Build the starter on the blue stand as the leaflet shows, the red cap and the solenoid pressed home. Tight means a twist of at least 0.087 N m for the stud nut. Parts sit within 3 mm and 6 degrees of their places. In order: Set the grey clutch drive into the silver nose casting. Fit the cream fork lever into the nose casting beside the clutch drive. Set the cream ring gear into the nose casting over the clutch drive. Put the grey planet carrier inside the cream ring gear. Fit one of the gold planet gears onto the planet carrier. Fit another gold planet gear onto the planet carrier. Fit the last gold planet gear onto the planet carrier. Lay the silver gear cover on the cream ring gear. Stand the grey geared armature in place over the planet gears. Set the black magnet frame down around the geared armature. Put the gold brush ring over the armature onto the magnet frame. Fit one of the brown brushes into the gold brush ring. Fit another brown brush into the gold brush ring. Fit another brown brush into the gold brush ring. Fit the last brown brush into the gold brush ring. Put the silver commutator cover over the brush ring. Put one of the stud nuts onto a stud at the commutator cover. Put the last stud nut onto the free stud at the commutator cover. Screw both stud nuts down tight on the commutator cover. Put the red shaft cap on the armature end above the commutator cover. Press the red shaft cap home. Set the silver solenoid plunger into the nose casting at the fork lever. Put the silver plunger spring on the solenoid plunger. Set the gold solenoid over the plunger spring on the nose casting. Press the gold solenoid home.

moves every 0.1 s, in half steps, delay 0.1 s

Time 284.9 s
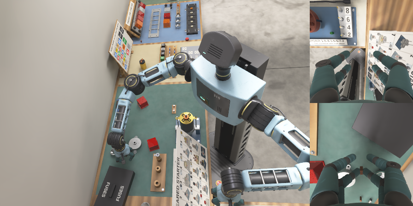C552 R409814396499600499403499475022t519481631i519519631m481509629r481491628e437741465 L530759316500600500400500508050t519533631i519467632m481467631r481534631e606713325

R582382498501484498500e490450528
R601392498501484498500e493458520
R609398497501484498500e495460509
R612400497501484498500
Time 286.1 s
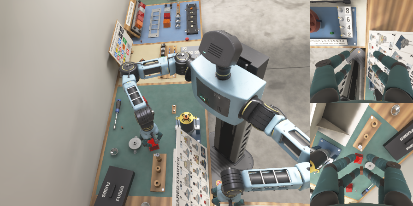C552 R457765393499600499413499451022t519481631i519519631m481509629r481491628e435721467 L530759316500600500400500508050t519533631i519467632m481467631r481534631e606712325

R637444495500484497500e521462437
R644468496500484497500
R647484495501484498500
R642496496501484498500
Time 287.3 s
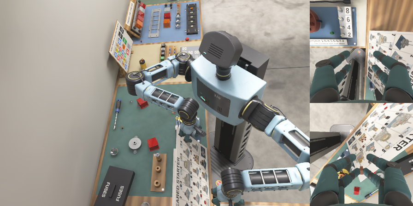C552 R502758390500600500423500436022t519481631i519519631m481509629r481491628e445712441 L530759316500600500400500508050t519533631i519467632m481467631r481534631e606712325

hold
B497497500
B489489500
B478478500
B468468500
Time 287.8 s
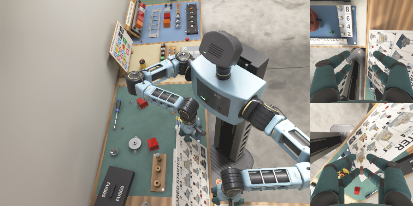C552 R502758393500600500423500436022t519481631i519519631m481509629r481491628e446712444 L530760319500600501400500508050t519533631i519467632m481467631r481534631e606712328

R502496517497500500500 B461461500
B459458500
B460460500
B467467500
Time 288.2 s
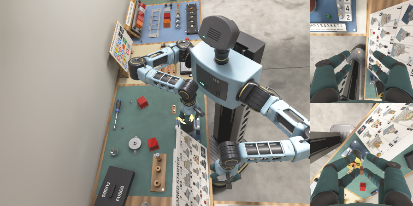C552 R505758421500600499423499436022t519481631i519519631m481509629r481491628e448712470 L533759347500600500400500508050t519533631i519467632m481467631r481534631e609712354

B476476500
R501500493 B488488501
hold
hold
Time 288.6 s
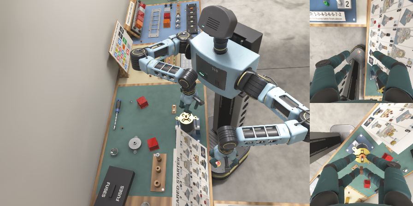C552 R505758430500600499424499436022t519481631i519519631m481509629r481491628e449712479 L534759356500600500400500508050t519533631i519467632m481467631r481534631e609712363

hold
hold
hold
hold
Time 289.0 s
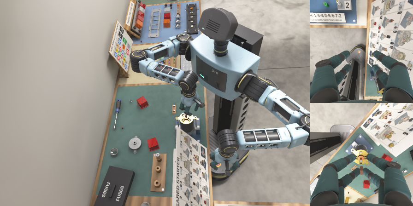C552 R505758427500600500424500436022t519481631i519519631m481509629r481491628e449712479 L534760353500600500400500508050t519533631i519467632m481467631r481534631e610712363

hold
hold
hold
hold
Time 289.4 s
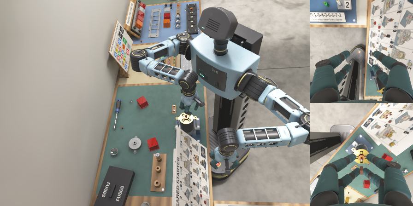C552 R505758428500600499424500436022t519481631i519519631m481509629r481491628e449712479 L534760354500600500400500508050t519533631i519467632m481467631r481534631e610712363

hold
R502518504
R500538503500502500500
R500566500
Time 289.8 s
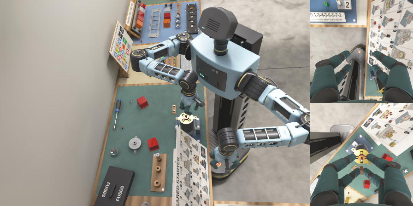C552 R506759428500600499424500436022t519481631i519519631m481509629r481491628e449712479 L534759354500600500400500508050t519533631i519467632m481467631r481534631e610712363

R500582500500504500500
R500590500
R502586501500504500500
R502572501
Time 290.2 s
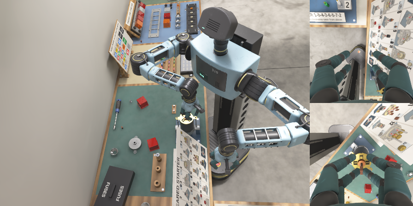C552 R505772427500600500422500437022t519481631i519519631m481509629r481491628e448718478 L534760354500600500400500508050t519533631i519467632m481467631r481534631e610712363

R502556501
R502534501
R500518503500500500500
hold
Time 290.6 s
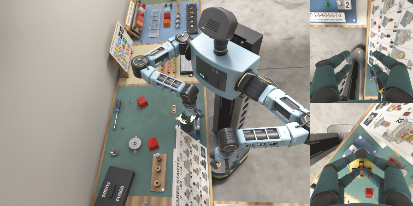C552 R506780427500600500422500438022t519481631i519519631m481509629r481491628e448722478 L534759354500600500400500508050t519533631i519467632m481467631r481534631e610712363

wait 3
R502502501
R502506501
R502510501501502498500
R503512503
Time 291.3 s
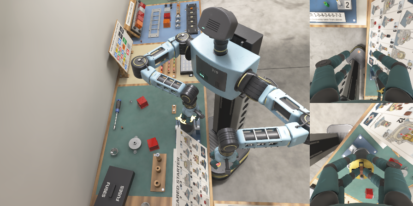C552 R506781427500600500422500438022t519481631i519519631m481509629r481491628e448723477 L534759354500600500400500508050t519533631i519467632m481467631r481534631e610712363

R502514501
R502514501
R500512503
R500512503
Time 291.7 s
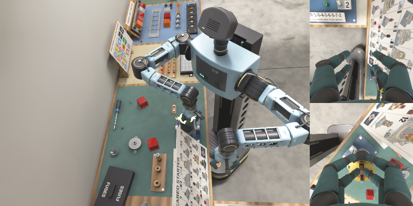C552 R506783427501600501421501439022t519481631i519519631m481509629r481491628e448724477 L534759354500600500400500508050t519533631i519467632m481467631r481534631e610712363

hold
hold
hold
hold
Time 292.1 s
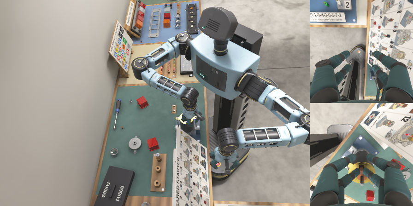C552 R506785427501600501421501439022t519481631i519519631m481509629r481491628e448725477 L534759354500600500400500508050t519533631i519467632m481467631r481534631e610712363

Rm500496497r500504497
Rm500512499r500488499
Rm500510497r500490497
Rm500510497r500490497
Rm500504501r500496501
Rm500499504r500501504
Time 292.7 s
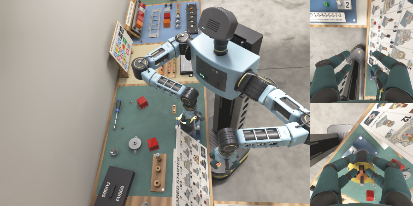C552 R506785427501600501421501439022t519481631i519519631m481518626r481482626e448725477 L534759354500600500400500508050t519533631i519467632m481467631r481534631e610712363

Rm500495504r500505504
Rm500496503r500504503
hold
Rr500501501
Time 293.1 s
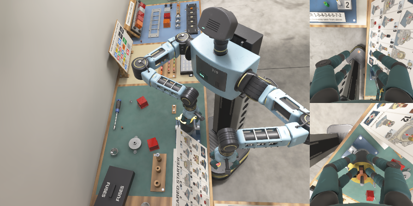C552 R506785427501600501421501439022t519481631i519519631m481516631r481484630e448725477 L534759354500600500400500508050t519533631i519467632m481467631r481534631e610712363

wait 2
R500486503
R500472503
R500452503
R500440503
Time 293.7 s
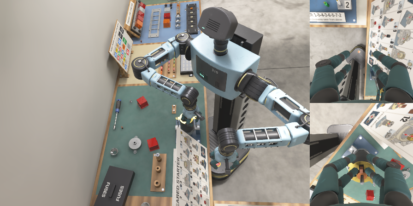C552 R506784427501600501421501439022t519481631i519519631m481516631r481485631e448724477 L534759354500600500400500508050t519533631i519467632m481467631r481534631e610712363

R502440504
R500448503
R500466503
R500482503
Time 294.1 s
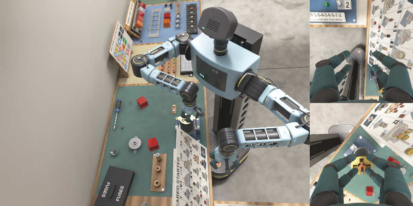C552 R506775427501600501421501439022t519481631i519519631m481516631r481485631e448720477 L534759354500600500400500508050t519533631i519467632m481467631r481534631e610712363

R500492503
hold
hold
hold
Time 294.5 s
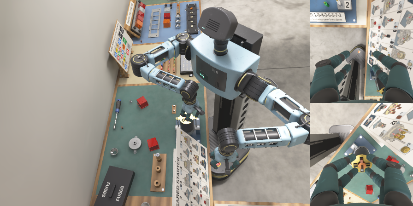C552 R506772427501600501421501438022t519481631i519519631m481516631r481485631e449719477 L534759354500600500400500508050t519533631i519467632m481467631r481534631e610712363

R482484506m500503500r500496500
R461470512500502500500
R428458518500504500500
R403460526500506500500
R382476529
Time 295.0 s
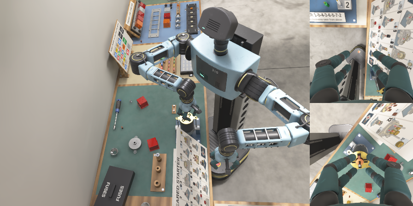C552 R501769428501600501421501439022t519481631i519519631m481518631r481481631e446718481 L534760354500600500400500508050t519533631i519467632m481467631r481534631e610712363

R371500533499506502500
R368524530499506502500
R369544531500508503500
R371556530502508501500
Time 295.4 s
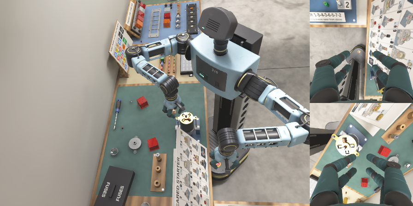C552 R482767432501600500419501442022t519481631i519519631m481519631r481481631e440719496 L534759354500600500400500508050t519533631i519467632m481467631r481534631e610713363

R372562531502506501500
R372562531500506503500e491522573
R372562531500506503500
R372562531499508502500
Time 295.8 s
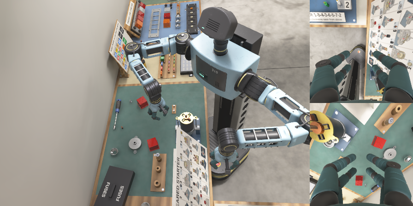C552 R461776436501600501417502445022t519481631i519519631m481519631r481481631e437724509 L534759354500600500400500508050t519533631i519467632m481467631r481534631e610713363

R372562531499508502500
R371564530
R371564530500506503500
R371564530500506503500
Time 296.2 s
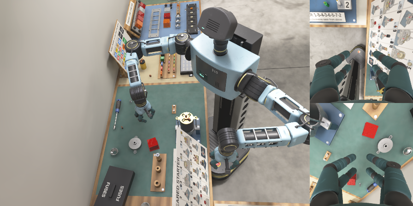C552 R441786441501600500415501448022t519481631i519519631m481519631r481481631e437728517 L534759354500600500400500508050t519533631i519467632m481467631r481534631e610713363

R373562530500508503500
R373562530500508503500
R373562530499508502500
R375566528499506502500
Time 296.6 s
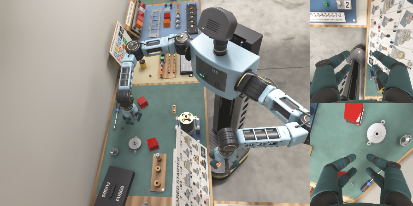C552 R421796445501600501413501451022t519481631i519519631m481519631r481481631e437731519 L534759354500600500400500508050t519533631i519467632m481467631r481534631e610713363

R380570528497506503500
R401580522499506504500
R426588516499506504500
R455582510
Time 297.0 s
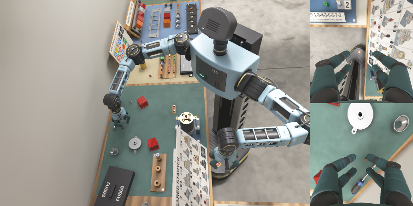C552 R402807449501600500411501454022t519481631i519519631m481519631r481481631e438736515 L534759354500600500400500508050t519533631i519467632m481467631r481534631e610713363

R478570505
R493546502
hold
hold
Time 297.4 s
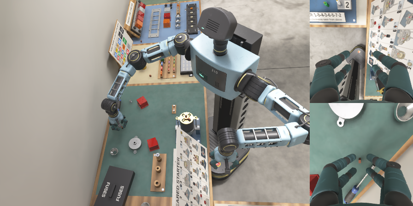C552 R396819451500600500410500456022t519481631i519519631m481519631r481481631e439741510 L534759354500600500400500508050t519533631i519467632m481467631r481534631e610713363

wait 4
R503498500
hold
hold
R507510504500498500500
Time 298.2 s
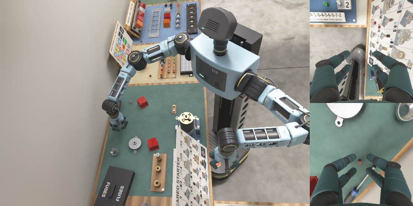C552 R396820450500600500410500456022t519481631i519519631m481519631r481481631e439741510 L534759354500600500400500508050t519533631i519467632m481467631r481534631e610713363

R512524505500496500500
R510540506500494500500
R509548505
R505544504500496500500
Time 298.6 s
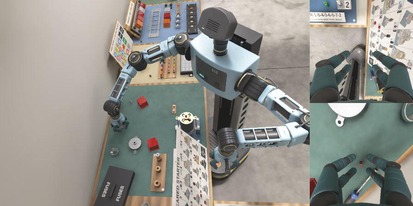C552 R397825451500600500411500454022t519481631i519519631m481519631r481481631e439744509 L534759354500600500400500508050t519533631i519467632m481467631r481534631e610713363

R503534503
R503522503
hold
hold
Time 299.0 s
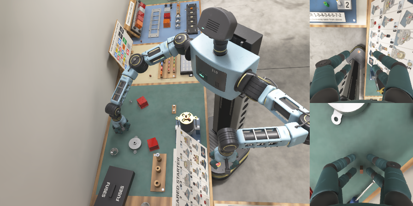C552 R397829451500600500412500453022t519481631i519519631m481519631r481481631e440745508 L534759354500600500400500508050t519533631i519467632m481467631r481534631e610713363

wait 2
Rm500483496r500518496
Rm500476490r500524490
R502498501m500477489r500523489
Rm500478487r500522487
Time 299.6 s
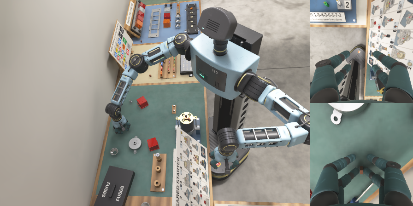C552 R397830451500600500412500453022t519481631i519519631m481510629r481490629e440746508 L534759354500600500400500508050t519533631i519467632m481467631r481534631e610713363

Rm500478487r500522487
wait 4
R502496501
R502492501
R500482503
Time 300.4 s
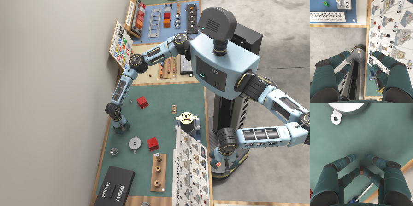C552 R397830451500600500412500453022t519481631i519519631m481509628r481491628e440746508 L534759354500600500400500508050t519533631i519467632m481467631r481534631e610713363

R500470503
R500462503
R502458501
R502468501
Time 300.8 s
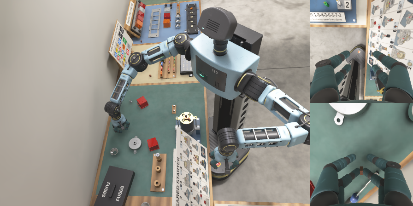C552 R397825451500600500412500453022t519481631i519519631m481509628r481491628e440744509 L534759354500600500400500508050t519533631i519467632m481467631r481534631e610713363

hold
hold
hold
hold
R503476503
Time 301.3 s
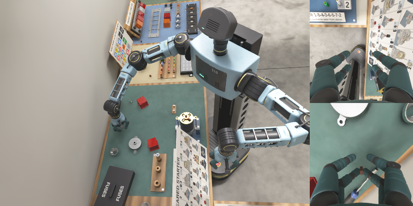C552 R397822451500600500412500453022t519481631i519519631m481509628r481491628e439742511 L534759354500600500400500508050t519533631i519467632m481467631r481534631e610713363

R506450502
R517418501e491460524
R534400497500498497500e491452529
R565400491500496497500
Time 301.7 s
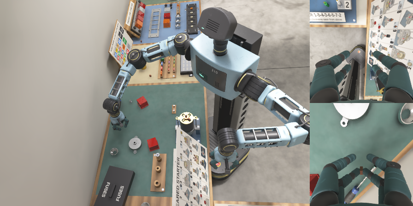C552 R398816451500600500412500453022t519481631i519519631m481509628r481491628e438740513 L534759354500600500400500508050t519533631i519467632m481467631r481534631e610713363

R593410489501494498500
R614424486501494498500
R625432485501494498500
R629436483500494497500
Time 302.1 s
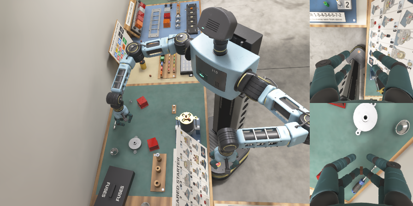C552 R410802449500600500413500451022t519481631i519519631m481509628r481491628e437733519 L534759354500600500400500508050t519533631i519467632m481467631r481534631e610713363

R630438481501494496500
R630438481503494497500
R630438481503494497500
R632438483501492498500
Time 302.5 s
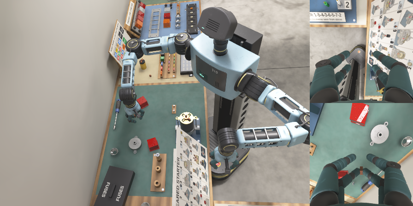C552 R430792446500600500415500448022t519481631i519519631m481509628r481491628e437729522 L534759354500600500400500508050t519533631i519467632m481467631r481534631e610713363

R632440483
R632438483500494497500
R632440483501494496500e500472450
R632440483501494496500
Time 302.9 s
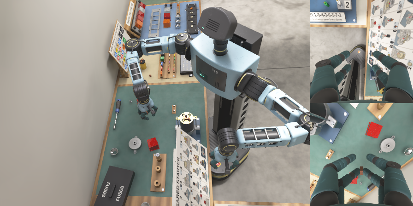C552 R450782443500600501416501445022t519481631i519519631m481509628r481491628e437727518 L534759354500600500400500508050t519533631i519467632m481467631r481534631e610713363

R633444481501492496500
R634448480
R637456479501494498500
R639470481501494498500
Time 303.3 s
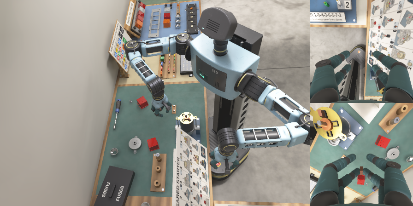C552 R470773439501600501419502442022t519481631i519519631m481509628r481491628e437722508 L534759354500600500400500508050t519533631i519467632m481467631r481534631e610713363

R638488482501494498500
R619520485500494497500
R596548489500494497500
R562562495
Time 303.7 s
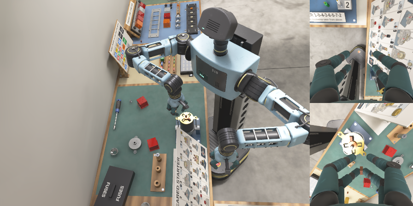C552 R491770436501600502420502440022t519481631i519519631m481509628r481491628e441719493 L534759354500600500400500508050t519533631i519467632m481467631r481534631e610713363

R534560500
R514540502
hold
hold
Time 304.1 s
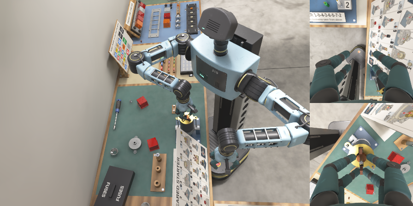C552 R499779435502600502421503438022t519481631i519519631m481509628r481491628e443723487 L534759354500600500400500508050t519533631i519467632m481467631r481534631e610713363

hold
hold
R500500503
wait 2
R499500504
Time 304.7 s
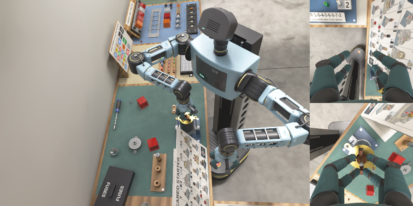C552 R499780435502600502421503438022t519481631i519519631m481509628r481491628e443724487 L534759354500600500400500508050t519533631i519467632m481467631r481534631e610713363

hold
R499500504
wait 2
R500502503
R500506503
R502512501
R502514501
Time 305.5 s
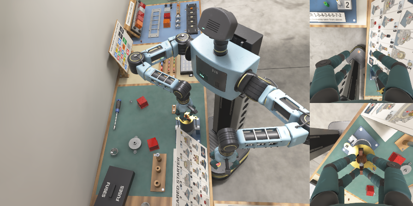C552 R499781435502600502421503438022t519481631i519519631m481509628r481491628e443724487 L534759354500600500400500508050t519533631i519467632m481467631r481534631e610713363

R500514503
R500514503
R500514503
R500514503
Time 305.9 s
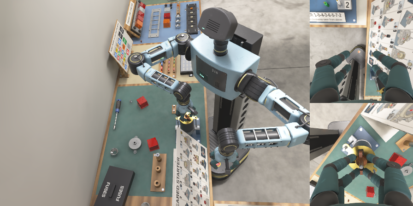C552 R499783435502600502421503438022t519481631i519519631m481509628r481491628e443725487 L534759354500600500400500508050t519533631i519467632m481467631r481534631e610713363

R500512503
hold
hold
hold
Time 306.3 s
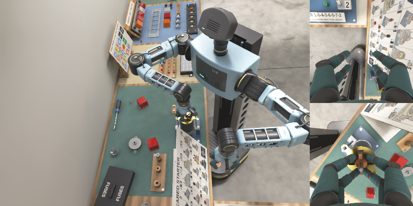C552 R499785435502600502421503438022t519481631i519519631m481509628r481491628e443726487 L534759354500600500400500508050t519533631i519467632m481467631r481534631e610713363

hold
Rm500511499r500489499
Rm500511498r500489498
Rm500510497r500490497
Rm500507500r500493500
Rm500500503r500500503
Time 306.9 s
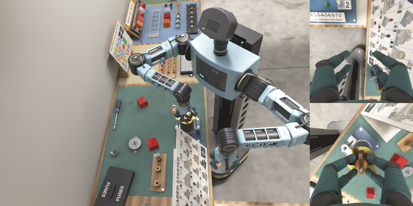C552 R499785435502600502421503438022t519481631i519519631m481518626r481482626e443726487 L534759354500600500400500508050t519533631i519467632m481467631r481534631e610713363

Rm500497504r500504504
Rm500496504r500504504
Rr500503502
hold
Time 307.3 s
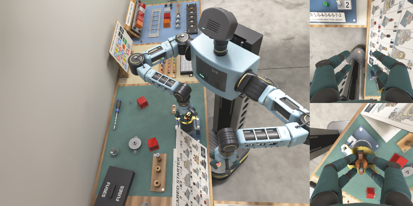C552 R499785435502600502421503438022t519481631i519519631m481517630r481483630e443726487 L534759354500600500400500508050t519533631i519467632m481467631r481534631e610713363

hold
hold
R500486503
R500472503
R500452503
